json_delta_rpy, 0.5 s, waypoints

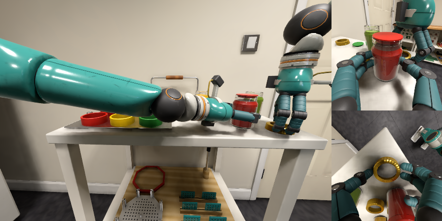R 348 -410 811, 0 1 -100, -57 82 0, 57, tips 0 -38 136, 12 36 137, -12 36 137. L 402 -338 841, 2 -99 -16, -100 -2 -1, 51, tips 0 33 144, 12 -35 147, -12 -35 147. Base. Camera 180 -30 927, 92 -31 -25, -32 -95 0

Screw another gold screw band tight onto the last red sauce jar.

{"right": {"position": {"x": 0.0, "y": 0.0, "z": -8.0}, "grip": 0.40, "thumb": {"thumb_x": 0.0, "thumb_y": 3.4, "thumb_z": 2.4}, "index": {"index_x": 0.0, "index_y": -4.9, "index_z": -3.7}, "middle": {"middle_x": 0.0, "middle_y": -5.0, "middle_z": -3.5}}, "left": {"position": {"x": -0.2, "y": 1.0, "z": -0.8}, "rotation": {"roll": 0.0, "pitch": 0.0, "yaw": -0.5}, "grip": 0.28, "thumb": {"thumb_x": 0.0, "thumb_y": -41.9, "thumb_z": -18.9}, "index": {"index_x": 0.0, "index_y": 35.6, "index_z": -11.9}, "middle": {"middle_x": 0.0, "middle_y": 36.0, "middle_z": -12.0}}, "base": {"forward": 0.6, "left": -0.1, "turn_left": 0.0}}
